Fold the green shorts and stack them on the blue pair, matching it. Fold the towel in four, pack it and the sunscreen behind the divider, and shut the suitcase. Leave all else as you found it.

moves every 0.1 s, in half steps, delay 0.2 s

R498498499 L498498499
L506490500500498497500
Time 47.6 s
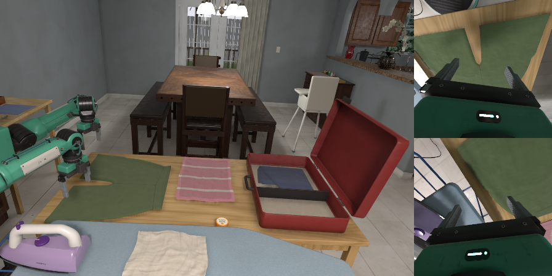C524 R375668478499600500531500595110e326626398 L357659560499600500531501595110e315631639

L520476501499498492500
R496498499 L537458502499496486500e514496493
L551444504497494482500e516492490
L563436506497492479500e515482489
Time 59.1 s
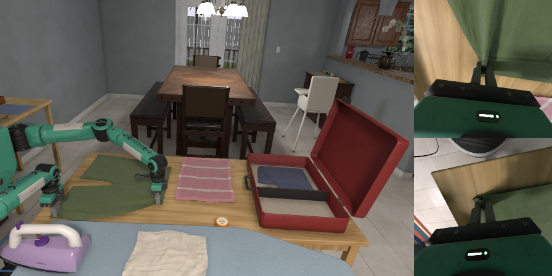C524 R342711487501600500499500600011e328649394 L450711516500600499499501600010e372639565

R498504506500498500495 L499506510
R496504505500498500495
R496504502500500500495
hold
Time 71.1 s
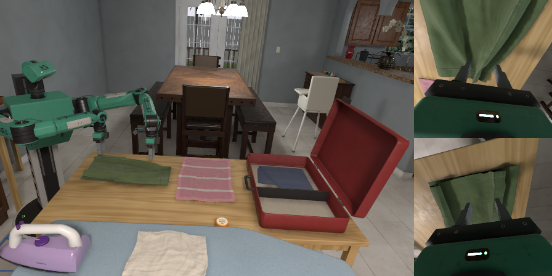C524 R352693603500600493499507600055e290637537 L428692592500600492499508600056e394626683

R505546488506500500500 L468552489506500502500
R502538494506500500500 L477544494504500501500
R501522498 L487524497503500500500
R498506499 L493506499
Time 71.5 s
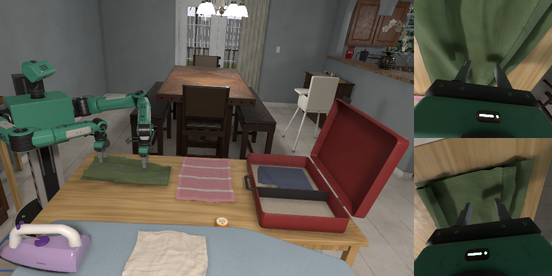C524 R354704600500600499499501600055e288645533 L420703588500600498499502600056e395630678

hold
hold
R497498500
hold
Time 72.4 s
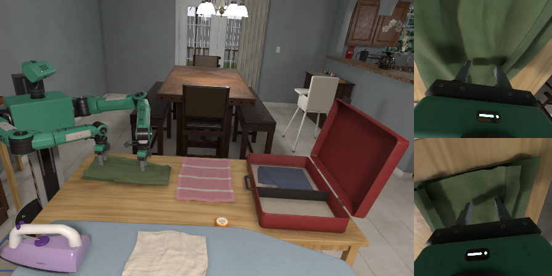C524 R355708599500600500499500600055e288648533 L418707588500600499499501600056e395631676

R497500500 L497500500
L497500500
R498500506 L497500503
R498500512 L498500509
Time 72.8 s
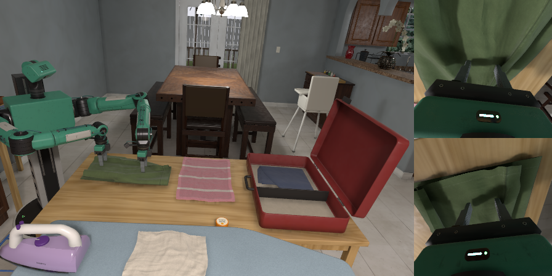C524 R354708599500600500499500600055e288648533 L418708588500600499499501600056e395632676

R497500516 L497500513
R497500519 L498500514
R498500522 L498500514
R498500522 L497500516
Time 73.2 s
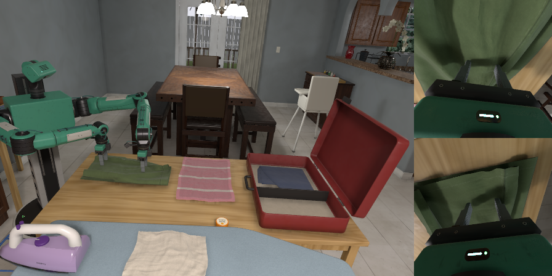C524 R354708602500600500499500600055e289648535 L418708590500600499499501600056e396632678

R497500519 L497498516
R497500519 L498498514
R497498519 L498500514
R499498520 L497500516
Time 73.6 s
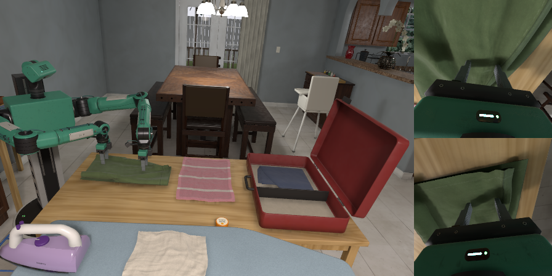C524 R354709606500600500499500600055e291649537 L418709593500600499499501600056e396632681

R499500517 L497500513
R497500513 L497500510
R496500507
L497498503500500500497
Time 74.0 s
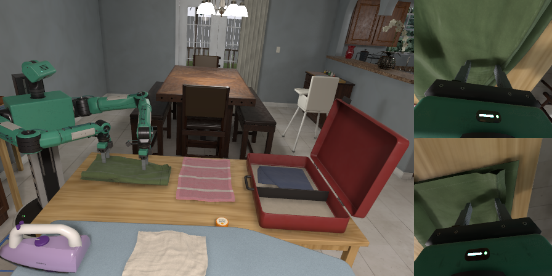C524 R355709610500600500499500600055e292649539 L418709596500600499499501600056e396632684

hold
hold
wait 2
R498498506 L497498503
R497498513 L496500507
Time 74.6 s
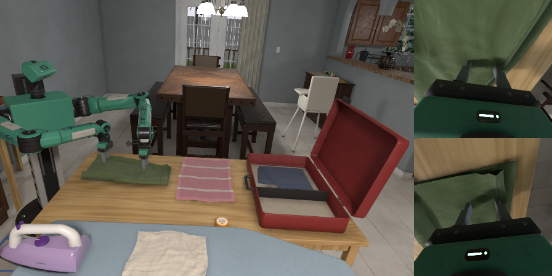C524 R354709611500600500499500600055e293649540 L418709596500600499499501600053e396633685

R497500519 L497498510
R499496517 L497494510
R498484512 L498480506
R498470506 L499464504
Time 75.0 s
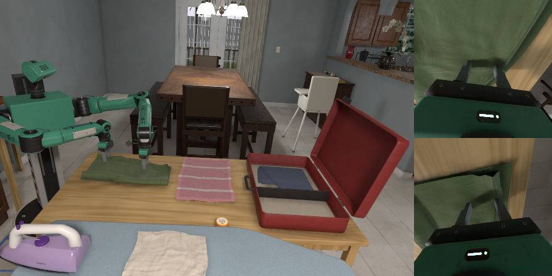C524 R354709613500600500499500600055e294649541 L418710598500600499499501600053e396633686

R499460502500502500500 L499444504501502498500
R498454499500506500500 L499430507501504498503
R499454489498512499500 L504420511503510497500e493470505
R501456477498518499500 L507418514505518494503e492466504
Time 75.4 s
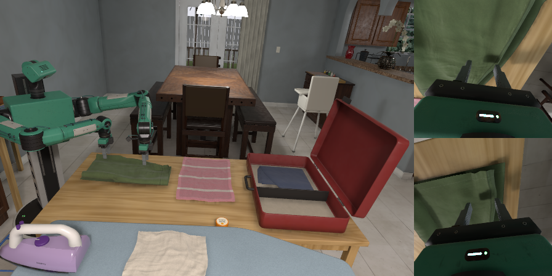C524 R355703614500600501500499600055e294647542 L418701599500600500500500600053e395631688

R502460463500522500500 L507416516506522492500e492468504
R506466453500524500500 L510418519506522492500e492472506
R507472448500524500500 L512418523506522492500e491470508
R506478450500522500503 L513418524506522492503
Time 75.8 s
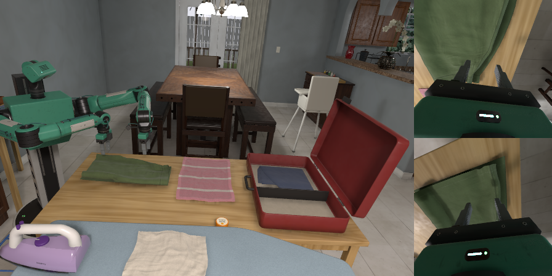C524 R356694608500600500514500599055e293642540 L420684602504600503513497599059e393624690

R504482451500522500500 L517418527506522492500
R503486456498522499505 L518420531506522492500
R503488456498522499500e486490483 L521420534506522492500
R503490456500522500500e486492483 L523422535506522492503
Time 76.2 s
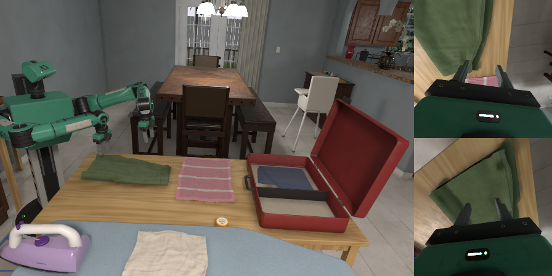C524 R357690598500600500531500595060e289640535 L424667608510599506529492595062e391618693

R504490454500524500500 L523422538506522492500
R504492454500524500504 L526422540506522492500
R504492454500522500500 L528422544506520492500e488478514
R502492454500522500503 L531424547506520492503e487476515
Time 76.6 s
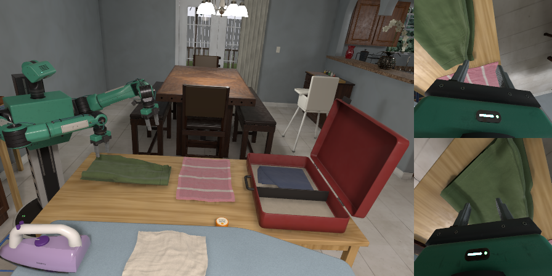C524 R359688588500600500546500589064e286638531 L429650616516598507544486589065e389614697

R503492453498522499500 L533424548506522492500
R504494451500522497500 L533428551508522494500
R504496454501522498500 L533432551506520492500
R503496456500520500503 L533436548506518492500
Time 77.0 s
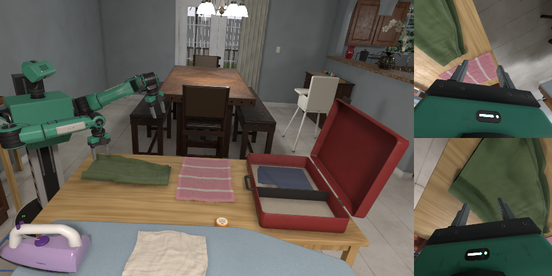C524 R360687578500600499560501580067e282638527 L436634626522597508557480580068e386610701

R500496466500514500500 L526450540505516494500
R501496474500512500500 L520462530504512495503
R499498486 L509480518
L500492506e497492497
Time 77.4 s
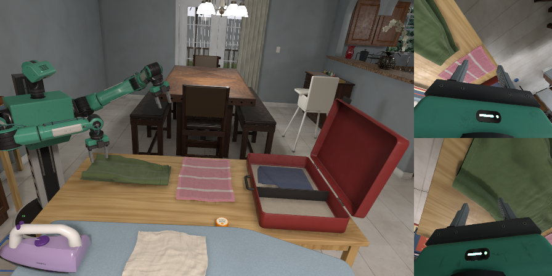C524 R361687570500600500570500571070e280638524 L443623635527596509566475571069e385607704

hold
hold
hold
hold
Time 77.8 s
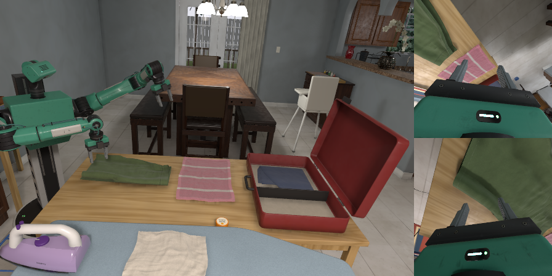C524 R362687569500600500572500570070e279638523 L444621637528596509567474570071e384606705

hold
B500501499
B497505493
B491514480
B484525466
B478536453
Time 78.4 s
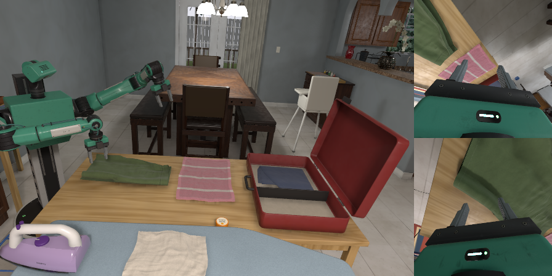C524 R361687568500600500573500569070e279638524 L444622635528596509568474569071e385606705

B473545442
B470551433
B469554428
B468557424
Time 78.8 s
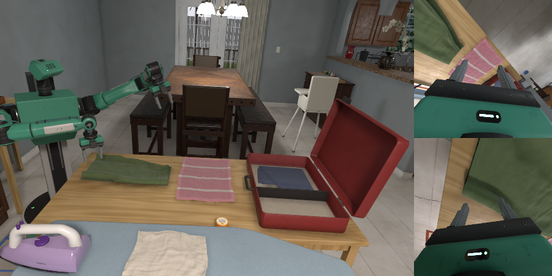C524 R353687570500600500582500557070e266638536 L445621624529596504577474558071e395606702

B468556426
B469554429
B471549434
R497498500 B475542444
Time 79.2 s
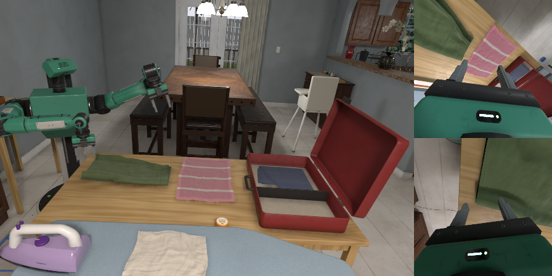C524 R341687573500600500593500538070e250638559 L443622605529596498588474540071e411606692

B480533456
B486524468
B492513482
B498505494
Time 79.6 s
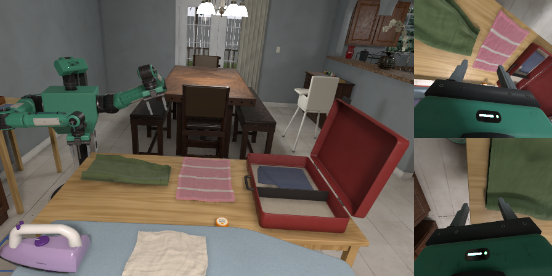C524 R334687577500600500597500523070e240638579 L440622593529596493593474526071e422606683

B500506499
B501513498
B501521496
B501528494
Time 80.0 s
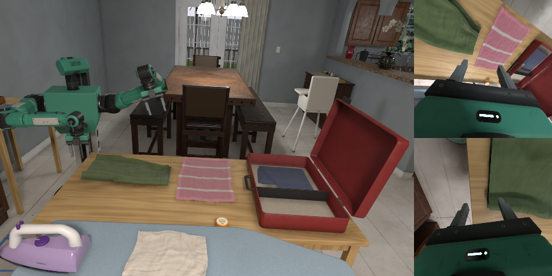C524 R334687577500600500598500521070e240638583 L439621591529595493593473524071e425606681

B501535493
B502541491
B503547491
B503552490
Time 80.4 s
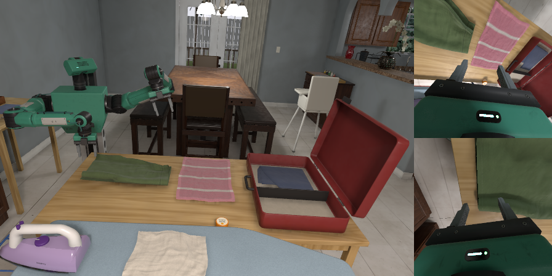C524 R345687579500600500598500519070e249638585 L451621590528596492594474522071e436606681

B503557488
B503561487
B503564487
L496496502 B504568486
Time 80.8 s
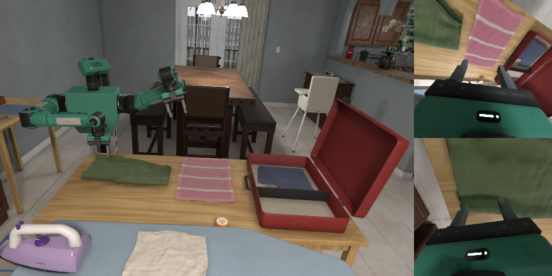C524 R363687580500600500599500516070e267638590 L469622588528596491595474519071e456606679

B504570486
B504571486
B504571485
B504571485
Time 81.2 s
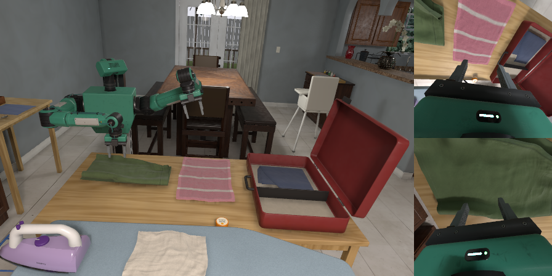C524 R386687580500600500599500512070e290638594 L493622584528596490595474515071e483606675

B504570486
B504569486
B504566486
B503563487
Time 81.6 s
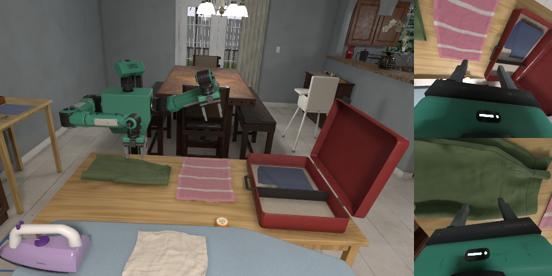C524 R410687580500600500600500508070e315638598 L517621580527596489596474511071e512606671

B503560488
B503556489
B503550490
B502544491
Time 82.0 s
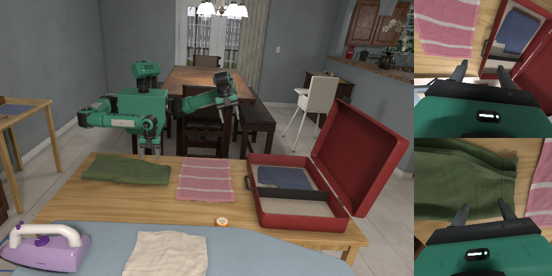C524 R432687579500600500600500504070e338638601 L539621574527596488596474507071e537606666

B502539492
B501533493
B501526494
B501518496
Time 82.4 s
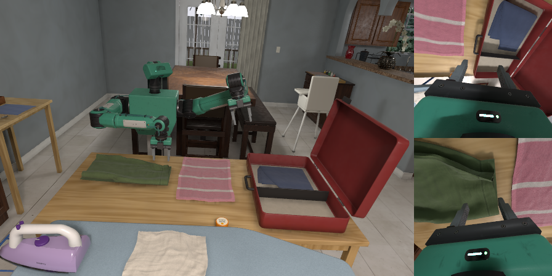C524 R446687578500600500600500501070e354638602 L553621570526596487596474505071e555606661

B501511498
hold
hold
R497500503
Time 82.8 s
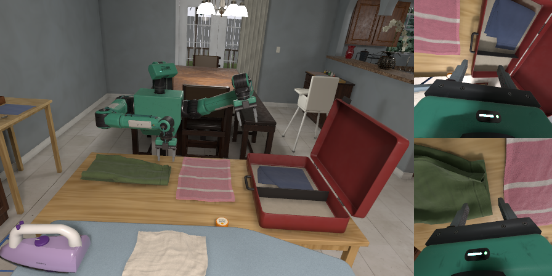C524 R452687577500600500600500500070e361638602 L559622569526596487596474504071e563606659

R497516503500500503500
R499536502499500504497
R497550500500500506500
R493554502500500506500
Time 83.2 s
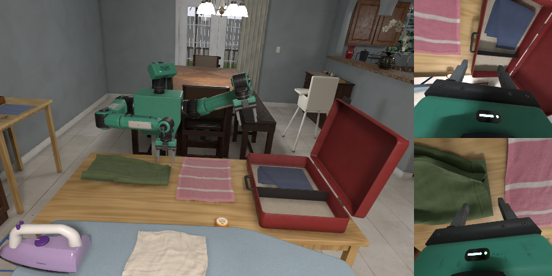C524 R452689578498600500600502500070e361639602 L558621569526596487596474504071e563606659

R493556502499500507500
R495554503499500507500
R497550503e510520501
R496542502499500504500
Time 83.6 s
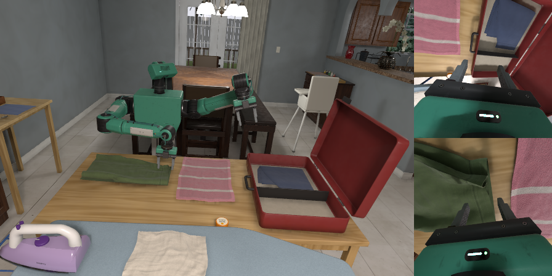C524 R451701577494600500600506500067e363644602 L558621569526596487596474504071e563606659

R496524502
hold
hold
hold
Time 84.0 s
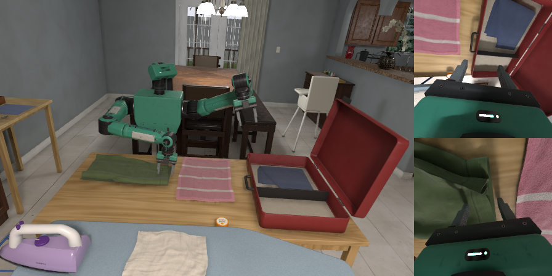C524 R451709577491600500600509500067e365648602 L558621569526596487596474504071e562607659

hold
R499500502
R499504502
R497504503
R496504502
R496504502
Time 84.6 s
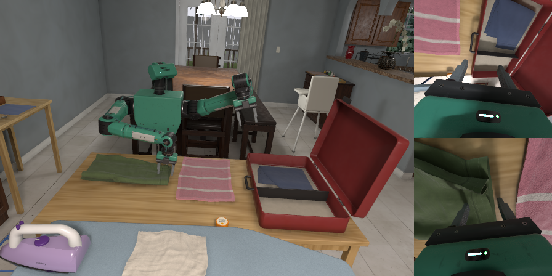C524 R451710577491600500600509500067e365648602 L558622569526596487596474504071e562607659

R499504502
R499504502
R499504502
R496504502
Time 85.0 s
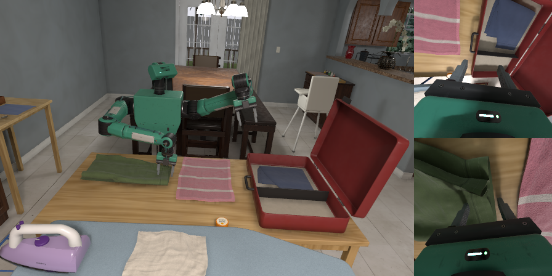C524 R450711577491600500600509500067e365649602 L558622569526596487596474504071e562607659

hold
hold
hold
hold
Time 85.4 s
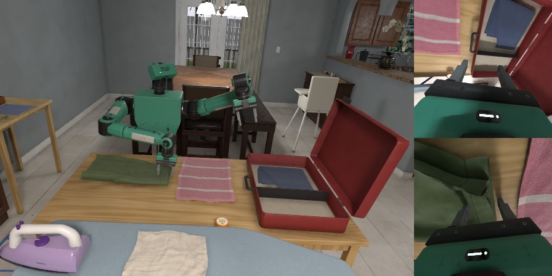C524 R450711577492600500600508500067e364649602 L558622569526596487596474504071e562607659

hold
R496504502500500500500
R496504502501500498493
hold
R493502502499500502493
R492502504
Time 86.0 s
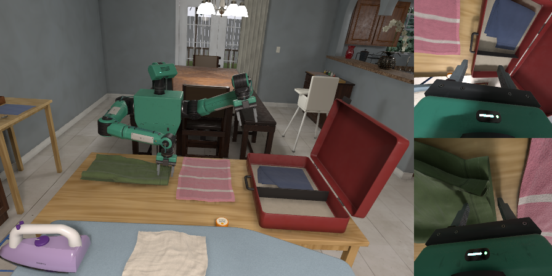C524 R450711577493600500600507500062e363650602 L558622569526596487596474504071e562607659

R490502502500498503492
R490504502
R490504502500500503495
R490504502
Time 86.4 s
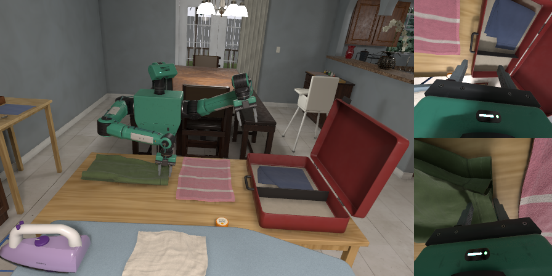C524 R449712577492600500600508501048e363650602 L558622569526596487596474504071e562607659

R489502501500500503493
R487504503
R490504502500500503495
R490502502499500504500
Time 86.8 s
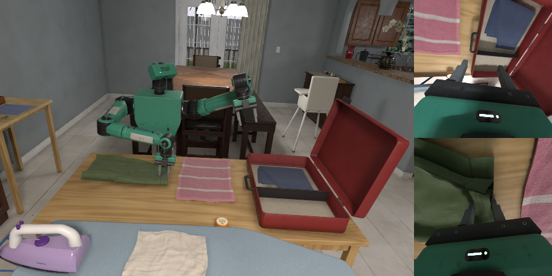C524 R448712577491600500600509501037e362649602 L558622569526596487596474504071e562607659

R490502502499500504493
R489504501500500503500
R490502502500500503494
R489502501500500506500
